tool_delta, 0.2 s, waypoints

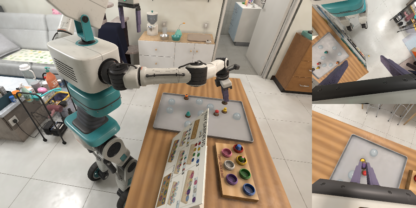R 434 658 861, 34 94 3, 6 0 -100, 17. L -159 313 1139, 0 100 0, -77 0 64, 128. Base. Camera 781, 0 63 78, 100 0 0

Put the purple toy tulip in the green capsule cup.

R510554501493499517491 L500500500 B500500500
